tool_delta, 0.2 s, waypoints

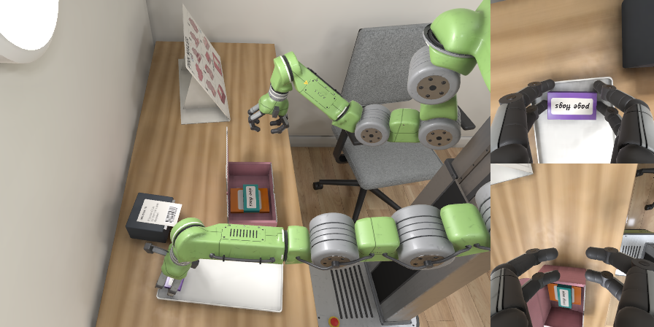R 108 853 825, -18 98 -1, 98 18 4, 36, tips 18 -26 131, 18 26 130, -18 26 131, -18 -26 131. L -159 951 358, -30 95 6, 21 0 98, 57, tips 18 39 146, 18 -34 146, -18 -45 146, -18 46 146. Base. Camera 976, 4 79 62, 100 -5 0

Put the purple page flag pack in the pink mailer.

R500500500500500500501t500500500i500500500m500499500r500499500 L500500500500500500482t500497499i500504499m500514499r500486499 B500500500
